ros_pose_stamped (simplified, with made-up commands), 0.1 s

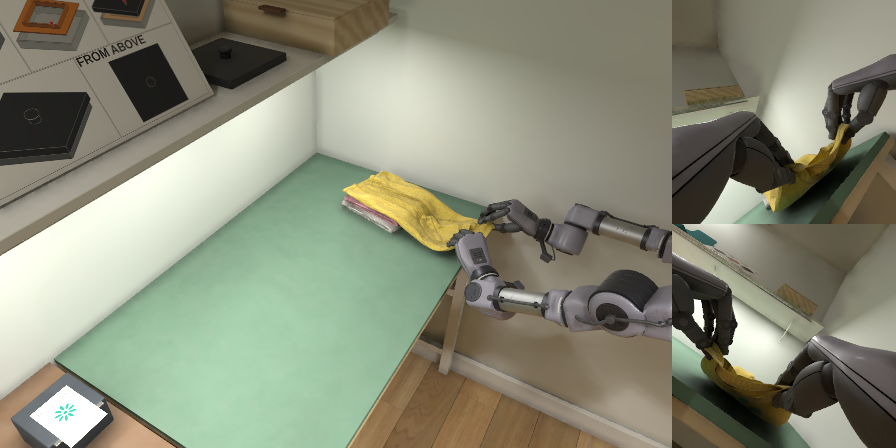R 770 -97 54, 83 31 -47, 44 17 88, 0, tips 15 37 125, 21 52 126, 5 53 126, -11 47 122, -28 49 109. L 761 19 55, 73 -46 -50, -42 27 -87, 0, tips 14 -37 126, 21 -51 126, 5 -52 127, -11 -47 122, -28 -48 110. Base. Camera 258 1019 938, 55 -57 -61, -72 -70 1
right_pose: {position: {x: 0.7699, y: -0.0972, z: 0.0540}, orientation: {x: 0.486, y: 0.705, z: 0.425, w: 0.294}}
right_gripper: {position: 0.0005}
right_thumb: {thumb_x: 0.0149, thumb_y: 0.0373, thumb_z: 0.1255}
right_index: {index_x: 0.0208, index_y: 0.0522, index_z: 0.1262}
right_middle: {middle_x: 0.0050, middle_y: 0.0534, middle_z: 0.1263}
right_ring: {ring_x: -0.0108, ring_y: 0.0471, ring_z: 0.1216}
right_little: {little_x: -0.0284, little_y: 0.0488, little_z: 0.1093}
left_pose: {position: {x: 0.7610, y: 0.0189, z: 0.0554}, orientation: {x: -0.418, y: 0.758, z: -0.439, w: 0.242}}
left_gripper: {position: 0.0000}
left_thumb: {thumb_x: 0.0141, thumb_y: -0.0373, thumb_z: 0.1256}
left_index: {index_x: 0.0207, index_y: -0.0510, index_z: 0.1258}
left_middle: {middle_x: 0.0050, middle_y: -0.0519, middle_z: 0.1272}
left_ring: {ring_x: -0.0108, ring_y: -0.0471, ring_z: 0.1219}
left_little: {little_x: -0.0283, little_y: -0.0481, little_z: 0.1096}
base: {forward: 0.0000, left: 0.0000, turn_left: 0.000}

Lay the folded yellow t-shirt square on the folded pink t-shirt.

right_pose: {position: {x: 0.7699, y: -0.0972, z: 0.0541}, orientation: {x: 0.486, y: 0.705, z: 0.425, w: 0.294}}
right_gripper: {position: 0.0000}
right_thumb: {thumb_x: 0.0189, thumb_y: 0.0719, thumb_z: 0.1089}
right_index: {index_x: 0.0188, index_y: 0.0316, index_z: 0.1170}
right_middle: {middle_x: 0.0050, middle_y: 0.0430, middle_z: 0.1209}
right_ring: {ring_x: -0.0108, ring_y: 0.0472, ring_z: 0.1217}
right_little: {little_x: -0.0284, little_y: 0.0491, little_z: 0.1094}
left_pose: {position: {x: 0.7616, y: 0.0168, z: 0.0539}, orientation: {x: -0.417, y: 0.759, z: -0.439, w: 0.241}}
left_thumb: {thumb_x: 0.0192, thumb_y: -0.0732, thumb_z: 0.1089}
left_index: {index_x: 0.0196, index_y: -0.0321, index_z: 0.1171}
left_middle: {middle_x: 0.0050, middle_y: -0.0403, middle_z: 0.1212}
left_ring: {ring_x: -0.0113, ring_y: -0.0470, ring_z: 0.1219}
left_little: {little_x: -0.0285, little_y: -0.0480, little_z: 0.1096}
